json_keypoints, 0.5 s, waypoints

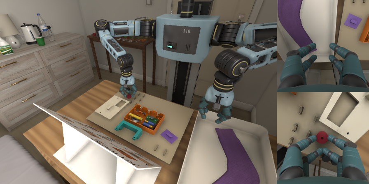R 360 -203 38, -1 -1 -100, 50 -87 0, 25, tips 18 -23 130, 19 19 131, -19 6 126, -19 -6 126. L 442 263 155, -3 0 -100, 0 -100 0, 32, tips 19 24 131, 19 -24 131, -19 -24 131, -19 24 131. Base. Camera 914 242 563, -67 -45 -59, -53 85 -4
{"right": {"points": [361.2, -202.2, 157.5, 348.3, -183.9, 37.5, 370.8, -223.1, 37.6], "thumb": [18.3, -22.5, 130.3], "index": [18.6, 18.9, 130.7], "middle": [-18.6, 5.6, 126.2], "ring": [-18.6, -5.7, 126.3]}, "left": {"points": [446.0, 262.5, 274.9, 441.7, 236.6, 154.9, 441.9, 288.9, 155.0], "thumb": [18.6, 24.1, 131.4], "index": [18.6, -24.4, 131.0], "middle": [-18.6, -24.4, 131.1], "ring": [-18.6, 24.4, 131.1]}, "base": [0.0, 0.0, 0.000]}

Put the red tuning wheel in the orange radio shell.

{"right": {"points": [387.6, -120.1, 189.5, 381.6, -105.9, 69.5, 390.3, -135.2, 69.5], "thumb": [18.3, -5.7, 124.5], "index": [18.6, -7.1, 119.8], "middle": [-18.6, -5.5, 121.2], "ring": [-18.6, 4.9, 121.4]}, "left": {"points": [445.3, 262.6, 275.1, 441.2, 236.4, 155.1, 441.3, 289.3, 155.2], "thumb": [18.6, 24.3, 131.4], "index": [18.6, -25.0, 131.4], "middle": [-18.6, -24.8, 131.2], "ring": [-18.6, 24.8, 131.2]}, "base": [-0.1, 0.1, 0.000]}
